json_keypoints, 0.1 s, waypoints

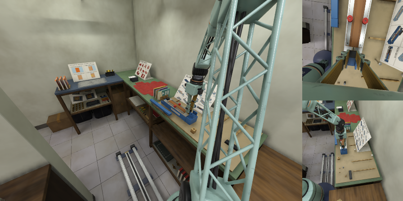R 468 -485 128, 0 1 -100, -1 -100 -1, 27. Base. Camera 56 162 648, 72 -45 -53, -53 -85 0
{"arm": {"points": [468.0, -485.6, 248.1, 468.4, -461.3, 128.2, 467.7, -508.1, 127.9]}, "base": [0.0, 0.0, 0.000]}

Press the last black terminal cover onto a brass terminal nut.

{"arm": {"points": [468.1, -485.8, 240.1, 467.6, -475.6, 120.2, 467.4, -495.6, 120.1]}, "base": [0.1, 0.2, 0.000]}
